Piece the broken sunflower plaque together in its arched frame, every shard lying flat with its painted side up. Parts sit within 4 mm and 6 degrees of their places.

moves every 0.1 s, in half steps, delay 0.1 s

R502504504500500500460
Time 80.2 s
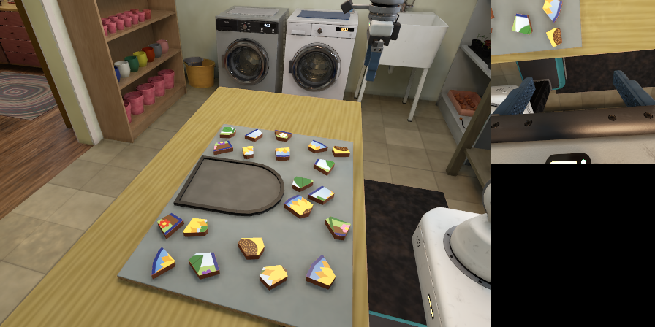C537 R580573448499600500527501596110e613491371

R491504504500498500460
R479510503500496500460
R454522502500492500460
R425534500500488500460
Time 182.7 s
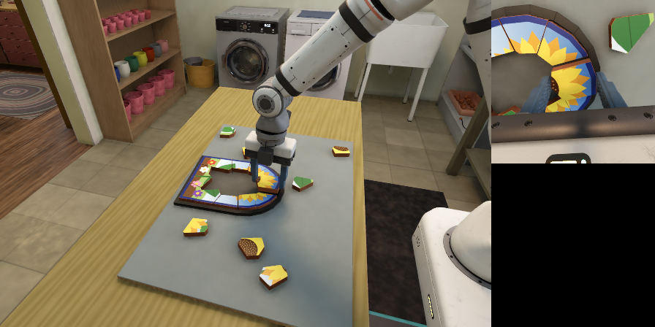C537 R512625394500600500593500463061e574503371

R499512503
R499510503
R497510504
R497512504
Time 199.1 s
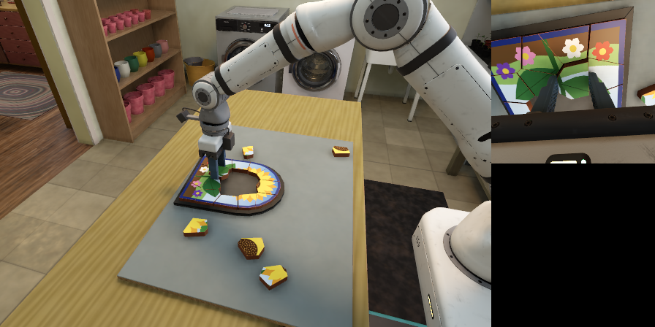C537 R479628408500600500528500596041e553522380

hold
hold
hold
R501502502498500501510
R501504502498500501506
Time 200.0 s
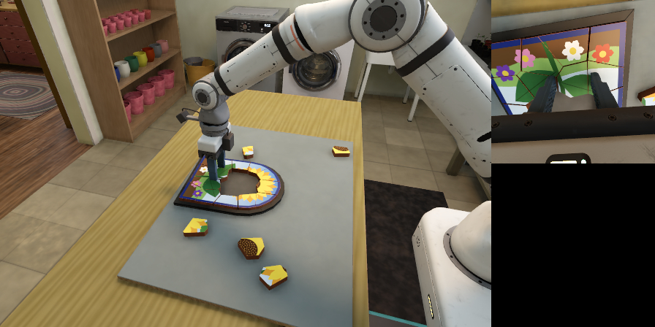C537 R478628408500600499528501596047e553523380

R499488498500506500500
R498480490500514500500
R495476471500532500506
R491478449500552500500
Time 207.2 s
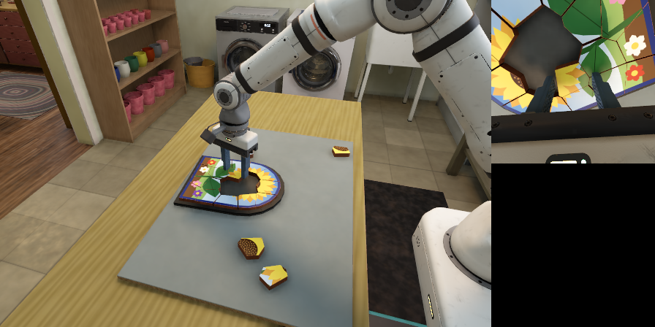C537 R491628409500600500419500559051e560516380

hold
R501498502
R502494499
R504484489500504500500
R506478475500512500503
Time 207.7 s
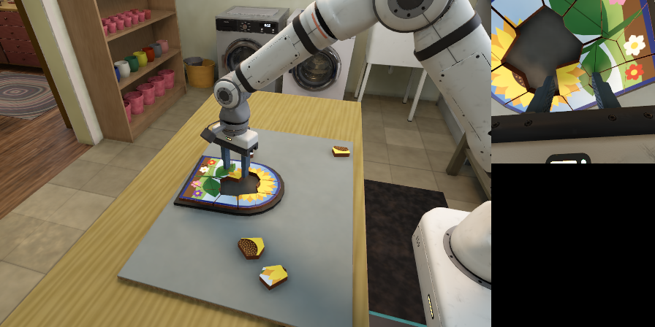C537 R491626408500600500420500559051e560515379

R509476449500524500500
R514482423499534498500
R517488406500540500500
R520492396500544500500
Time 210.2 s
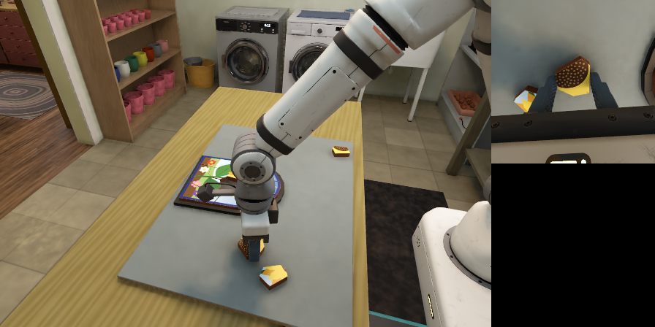C537 R502630348501600500494500600044e567504350

hold
R502494504498500501496
R502484504
R502474508500496500500
R499470522500490500500
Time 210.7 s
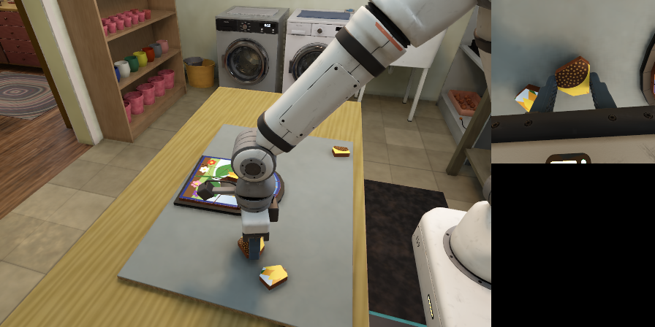C537 R502628348500600500494500600044e569502351

R499474560500472500500
R498480600500454500500
R500488622499442498500
R497494625499440498500
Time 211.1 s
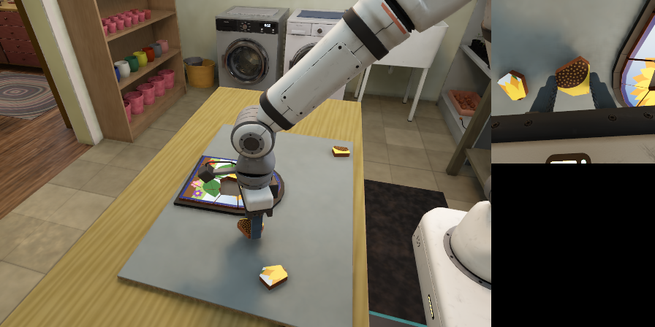C537 R502622363500600500470501595044e571502358

R497500625502440499500
R499506624502440499500
R500512617500442500500
R498516603500450500500
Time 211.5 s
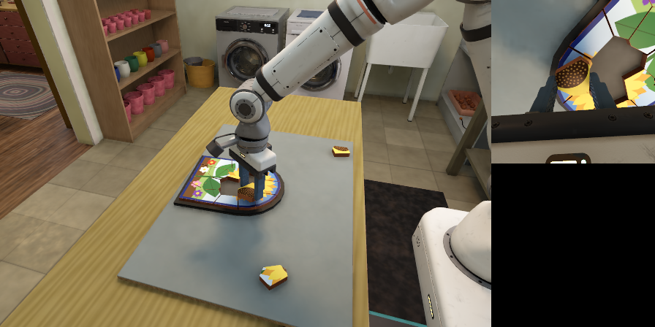C537 R501622385501600499436501577044e570504367

R498516576500464500500
R500512547502476499500
R501508522
hold
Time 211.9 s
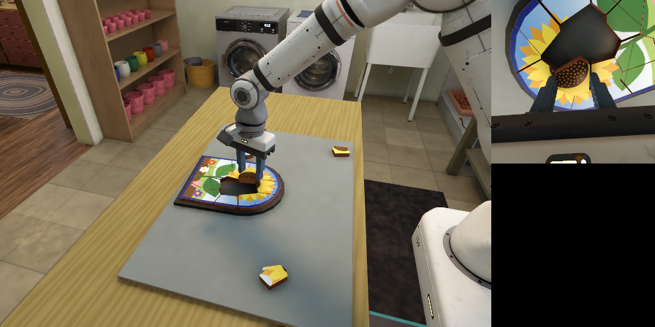C537 R501624402501600499417501555044e567509375

hold
hold
hold
R499506503
R499510503
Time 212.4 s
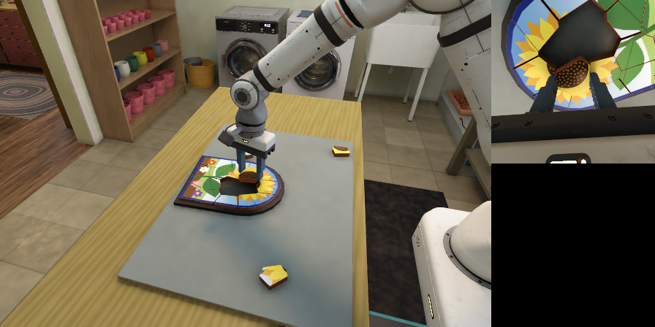C537 R501625402501600500417501555044e567509375

R499512503
R501510502
R502510504
R503510505498498501500
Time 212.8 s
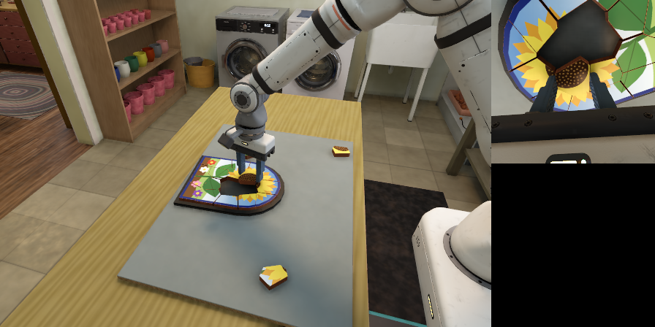C537 R501626402501600500417501555044e566509376

R503510507
hold
R502504504
hold
hold
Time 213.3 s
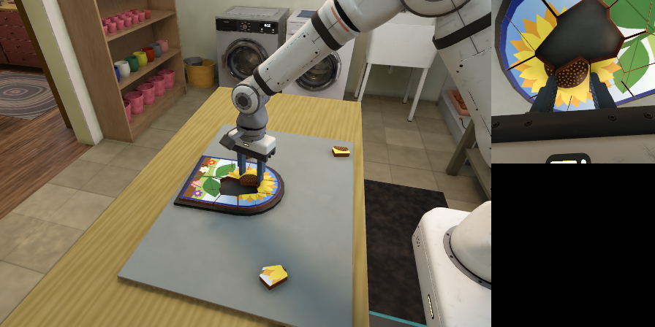C537 R501628403501600499416501554044e566510376

R499504503500500500510
R499502503500500500506
hold
hold
hold
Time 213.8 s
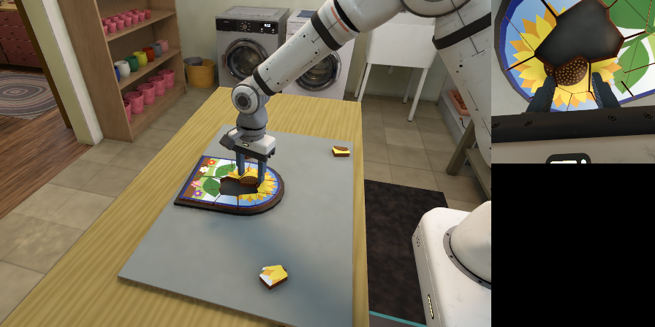C537 R501628403501600499416501554050e566510376

hold
R501502502
R501498502
R507490506500498500500
R519480511500496500500
R539476522500490500503
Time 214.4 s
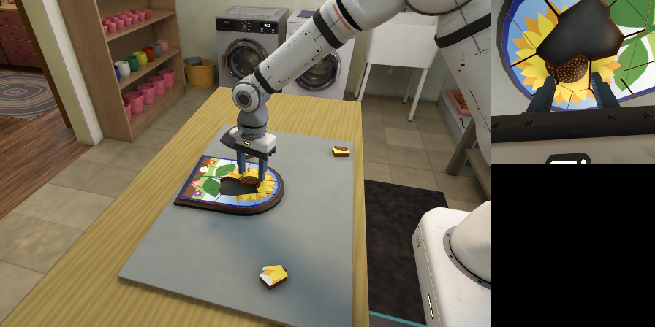C537 R502626403501600499416501554050e566509376

R564478534500484500500
R586486546500478500500
R598492553500474500500
R603496555500472500500
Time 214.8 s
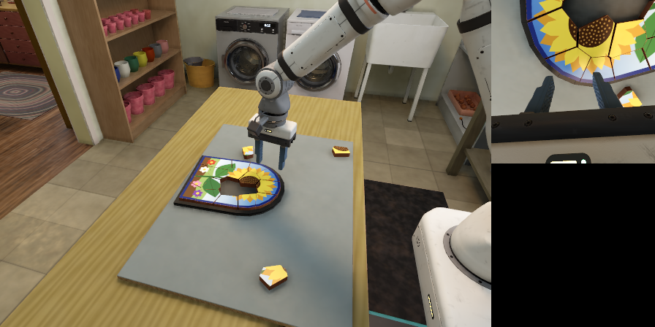C537 R519621412500600500408500540053e578503378

R603498555500472500500
R605504554499472498500
R605508554499472498500
R603512555499472498500
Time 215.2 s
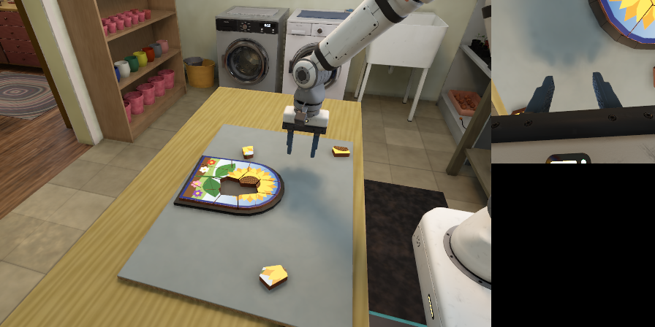C537 R541621423500600499402500520053e589499381

R603516555502472499500
R600520553502474499500
R594522549499476498500
R574522540499480498500
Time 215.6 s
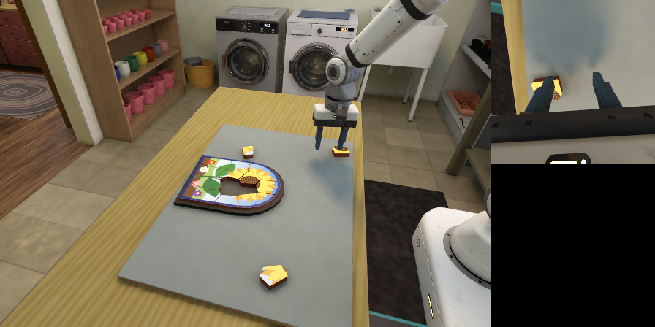C537 R560624432499600499400499504053e596499385

R549520528499486498500
R525514515502492499500
R509508509
hold
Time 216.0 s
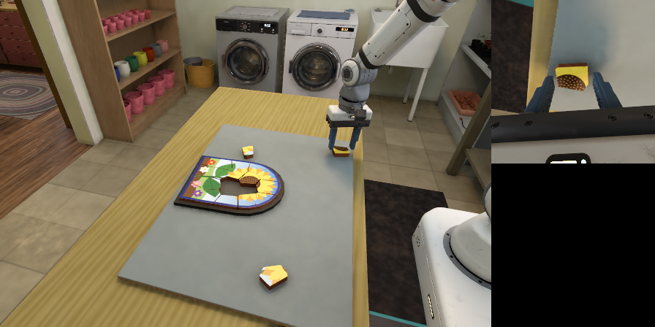C537 R569627437500600500400499494053e599500389

hold
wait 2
R501512502
R501522502
R501520502
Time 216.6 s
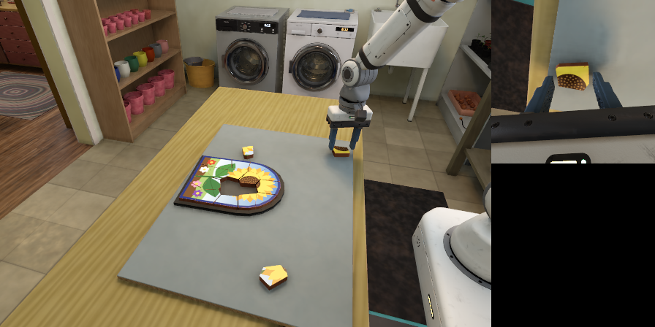C537 R569628437500600500400500494053e599500390

R499510503
hold
R499502503497498499489
hold
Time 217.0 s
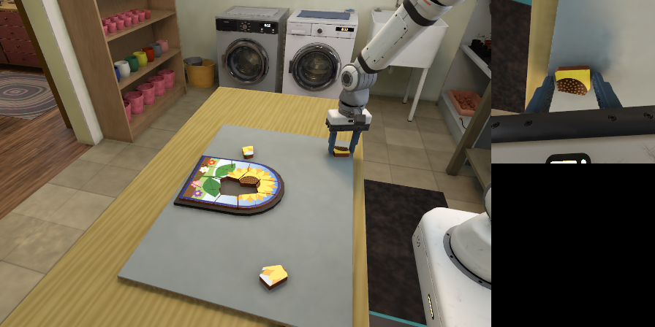C537 R569630437500600500400500494053e598501391

R499502503500500500500
hold
hold
R502494504500500500496
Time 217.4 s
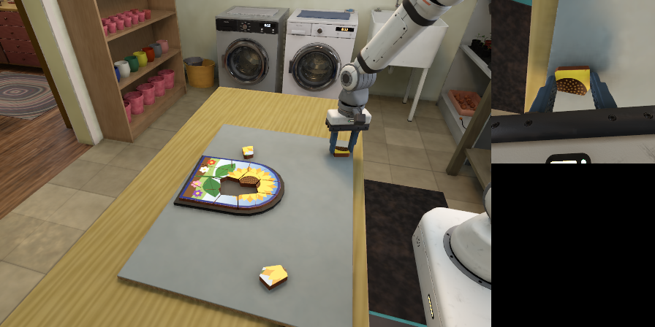C537 R569630437500600499400500494045e598501391

R501484502
R496476500
R486472493
R456474477499498498500
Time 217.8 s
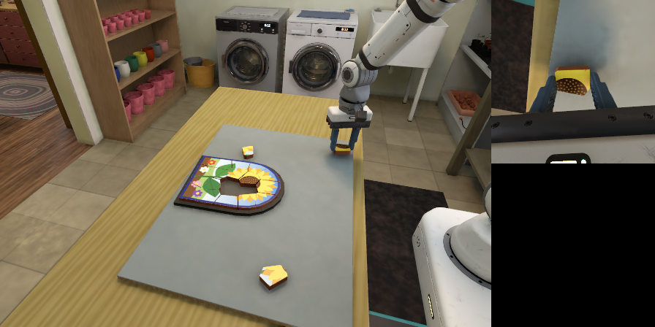C537 R569627437500600500400500494045e599500389

R424478456500496500500
R407486444500496500500
R407492442498496501500
R407498444498496501500
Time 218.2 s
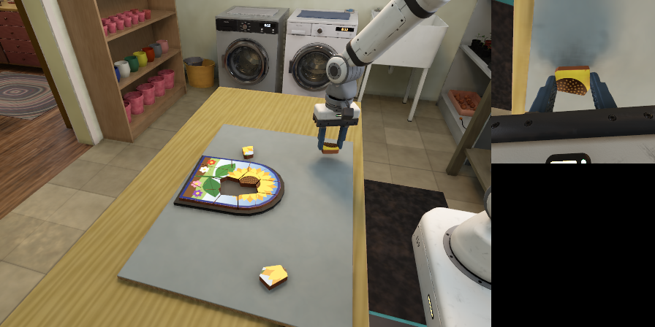C537 R553622427501600500400501492045e593498381

R405502443498496501500
R405502443498496501500
R405502443498494501500
R405502443
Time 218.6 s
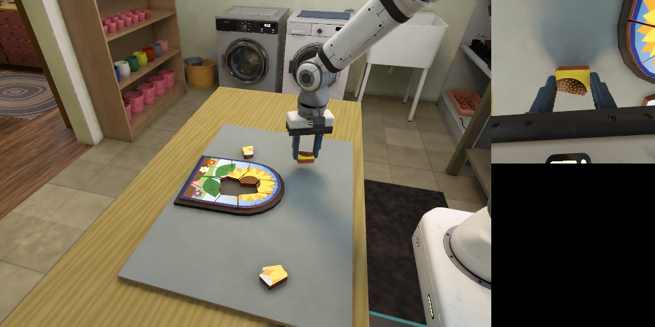C537 R536621416501600499401501489045e587499378

R407506442501496502500
R407508442501496502500
R407510444498494501500
R412512449
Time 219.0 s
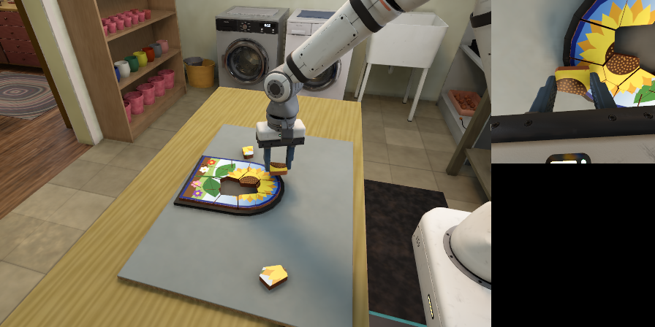C537 R513622402501600500401501485045e574503373

R422514452498496501500
R444512466
R466510480
R486506493
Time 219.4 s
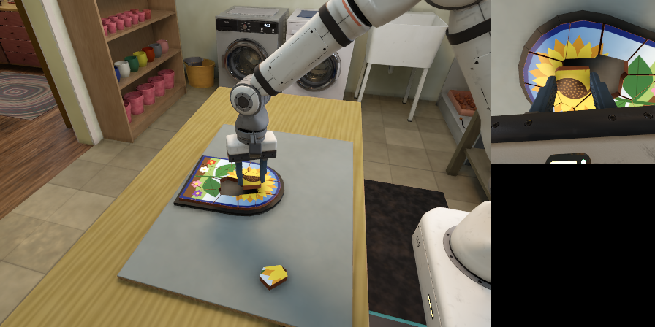C537 R499624393501600499402501483045e567507371

hold
R499502503
hold
hold
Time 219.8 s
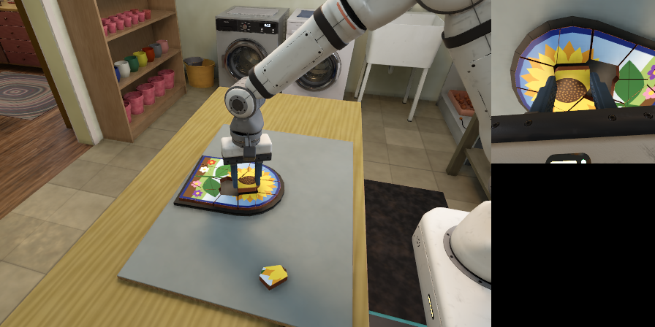C537 R498624392500600499401500483045e566508371

hold
R502504504
R504506503500498500500
R504510503
R501510502500498500500
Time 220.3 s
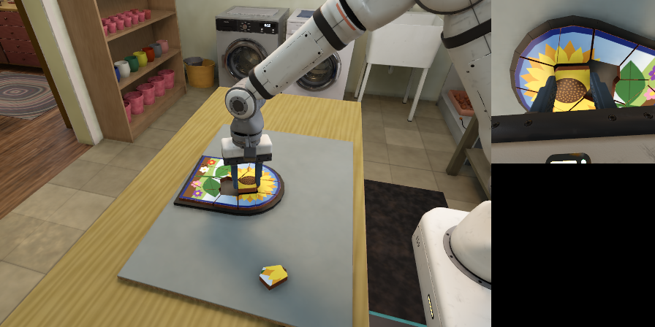C537 R498625392500600499402500482045e566508371

R501512502
R503512501
R505510502
R505508502
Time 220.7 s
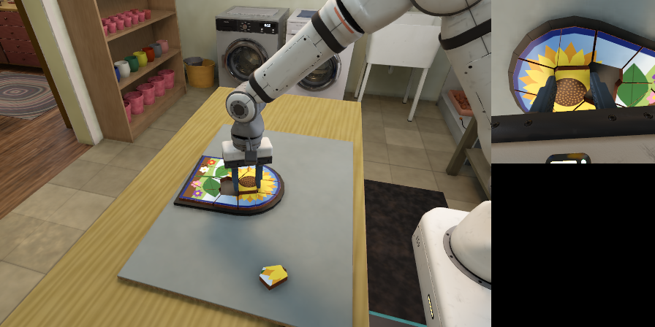C537 R499627392500600499402500481045e565508371

R504508503
hold
R501502502
hold
R501502502
R501502502500500500510
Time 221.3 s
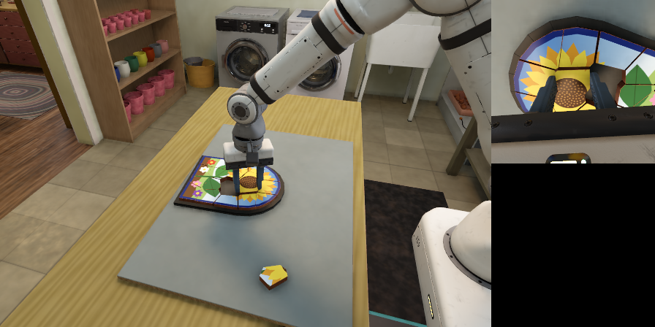C537 R499628392500600499402500482045e565508371

R501502502500500500506
hold
hold
hold
R501498502
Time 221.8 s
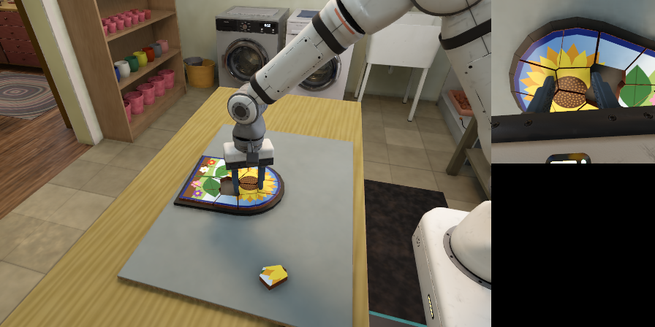C537 R499628392500600500402500482051e565508371

R500490509500504500500
R500480520500514500500
R501478539500530500503
R501480564500550500500
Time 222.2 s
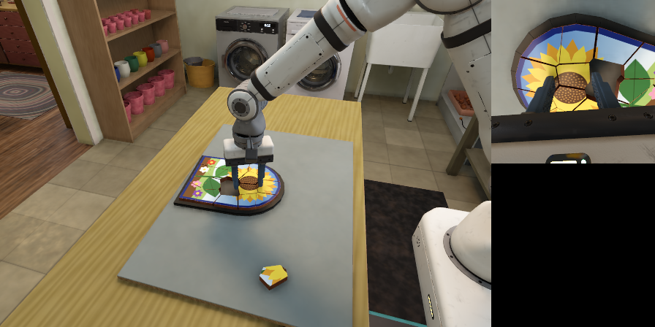C537 R499625393500600500401500486051e566508371

R498486585500568500500
R499492598499580498500
R499500602500584500500
R498508603500584500500
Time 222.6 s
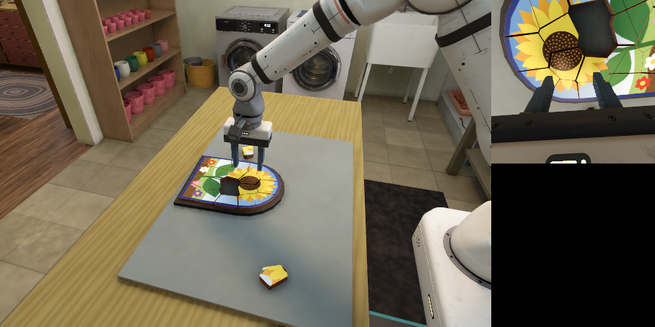C537 R499621409501600499405501531054e567510378

R498516598500580500500
R499524591500574500500
R499526573500560500500
R500524551500542500500
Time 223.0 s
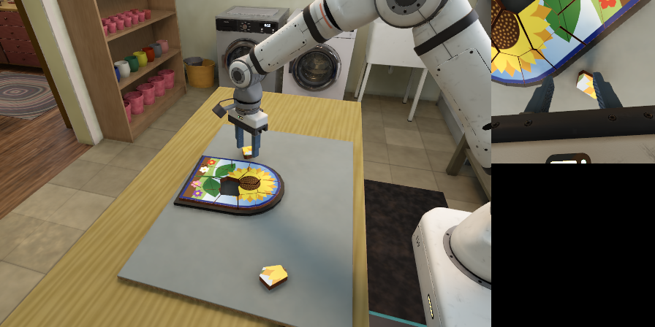C537 R499625431500600499443501582054e563519391

R500518529500522500500
R499510512500508500500
hold
hold
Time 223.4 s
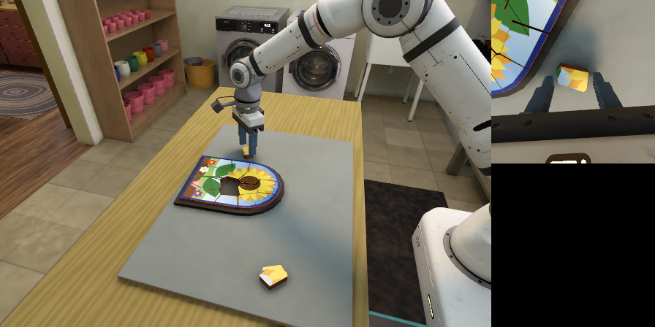C537 R498627436500600499455501590054e562522394

R501500502
hold
hold
R501502502
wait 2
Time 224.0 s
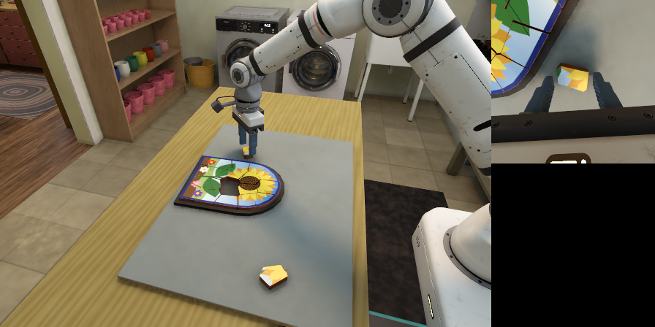C537 R499627436500600499455501589054e563521394

hold
R498512501
R498522501
R498520501
R499510503500500500488
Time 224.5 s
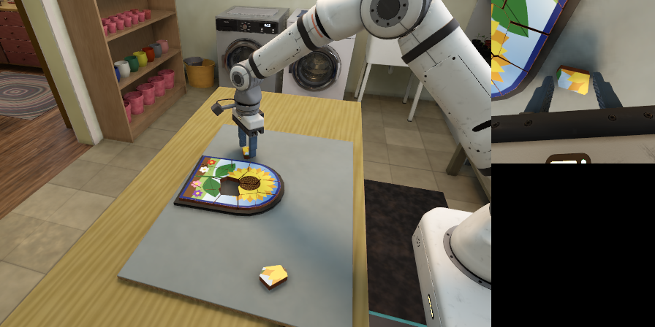C537 R498630436500600499455501589054e562522394

hold
hold
R499504503
R499502503
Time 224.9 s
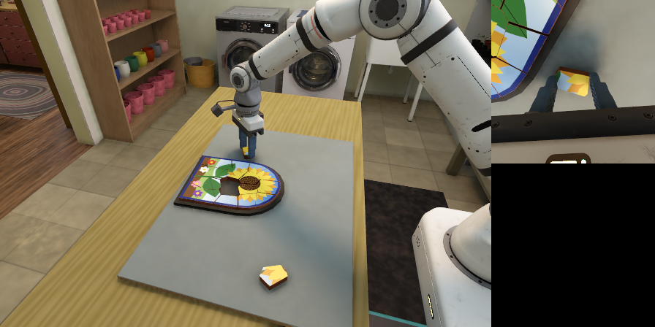C537 R498630436500600499455501589045e562522394

R499494503
R501484502500502500496
R499474498500506500500
R498472490500514500500
R489474463500540500500
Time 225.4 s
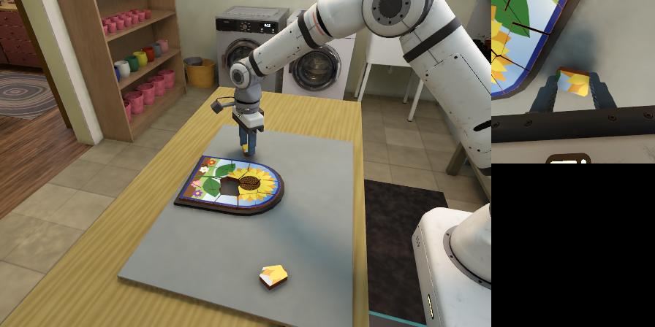C537 R498626436500600499458501591044e563520393

R484480437500570500500
R480484421500586500500
R480492419500590500500
R480498419500592500500
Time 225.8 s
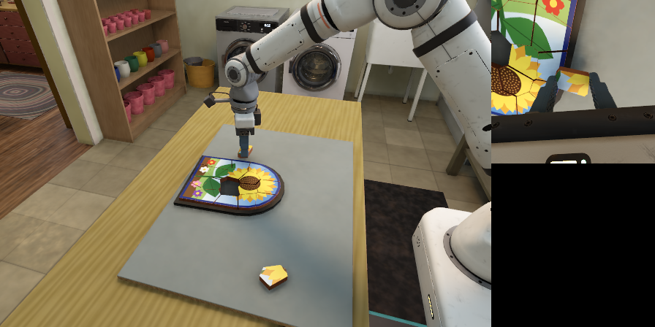C537 R495621422500600500507500600044e563515384

R480502419498592501500
R480506421498592501500
R480510421498590501500
R480512425500586500500
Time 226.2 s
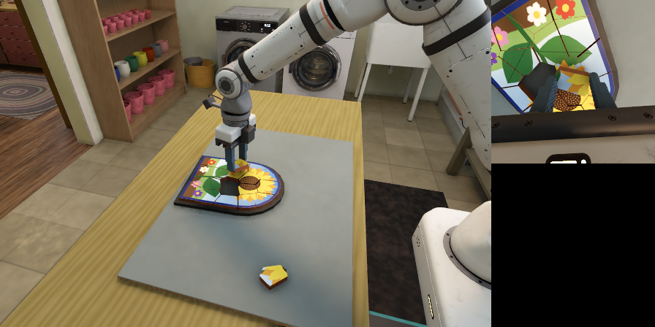C537 R491622405500600500568500574044e562512375

R484514433500576500500
R489512454498556501500
R494510472498534501500
R498508490498516501500
